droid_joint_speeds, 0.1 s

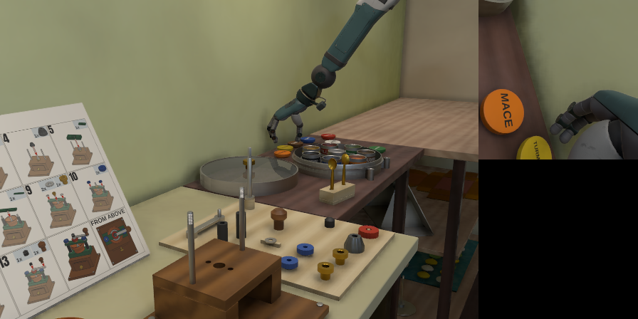R joints -3 77 69 -5 -24, 747 31 906, 9 -24 -97, 93 37 -1, 56, tips 15 11 124, 24 81 125, 6 82 125. Torso joints 864. Base. Camera 160 1484 1250, 45 -86 -26, -89 -46 -1

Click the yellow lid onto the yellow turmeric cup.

[0.00, 0.04, -0.07, 0.03, 0.00, 0.42, 0.000, 0.000, 0.000, 0.000, 0.000, 0.000, 0.000, 0.000, 0.000, 0.000, 0.000, 0.000, 0.00]
